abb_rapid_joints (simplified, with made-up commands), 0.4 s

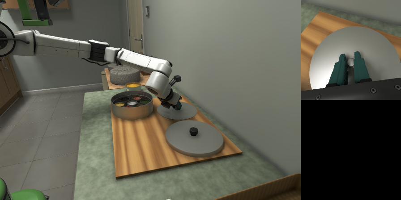R joints -38 77 97 79 -33 -77 90, 988 61 35, 56 43 -71, 61 -80 0, 18. Torso joints 385. Base. Camera 708 -684 429, 18 89 -41, 98 -20 -2
MoveAbsJ [-37.5,77.0,96.8,79.3,-32.8,-77.2,90.3], v10, fine, tool0;
g_MoveTo 17.5;
Set_torso [385.0];
Set_base [0.0,0.0,0.0];

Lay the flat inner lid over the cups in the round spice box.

MoveAbsJ [-37.8,77.8,96.2,80.0,-33.6,-78.0,90.7], v10, fine, tool0;
g_MoveTo 8.3;
